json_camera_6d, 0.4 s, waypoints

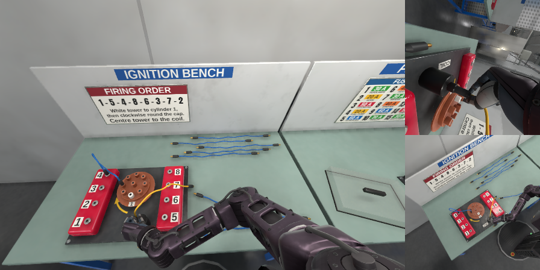R -244 305 574, -25 -25 94, -95 23 -20, 0, tips 10 32 104, 13 49 105, 6 37 54, -9 35 48, -18 35 44. Base. Camera 1567, 0 -70 -71
{"arm": {"position": [-0.244, 0.305, 0.574], "rotation": [0.162, 0.941, 0.296, -0.954, 0.226, -0.195], "gripper": 0.000, "thumb": [0.010, 0.032, 0.104], "index": [0.013, 0.049, 0.105], "middle": [0.006, 0.037, 0.054], "ring": [-0.009, 0.035, 0.048], "little": [-0.018, 0.035, 0.044]}, "base": [0.000, 0.000, 0.000]}

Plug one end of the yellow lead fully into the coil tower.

{"arm": {"position": [-0.244, 0.305, 0.575], "rotation": [0.172, 0.941, 0.292, -0.954, 0.233, -0.187], "gripper": 0.015, "thumb": [0.014, 0.019, 0.104], "index": [0.012, 0.058, 0.105], "middle": [0.006, 0.036, 0.059], "ring": [-0.009, 0.034, 0.054], "little": [-0.018, 0.033, 0.049]}, "base": [0.000, -0.001, -0.001]}
